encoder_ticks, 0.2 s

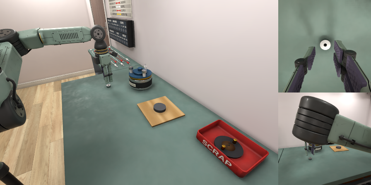R joints -77 108 85 106 72 90 -22, 670 178 60, 0 1 -100, -13 -99 -1, 37. Torso joints 585. Base. Camera 319 -465 403, 58 61 -54, 71 -70 -4
1176,3272,3017,3249,2869,3070,1797,37,585,0,0,2048

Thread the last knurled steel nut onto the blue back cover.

1176,3270,3019,3250,2872,3067,1797,37,585,0,0,2048
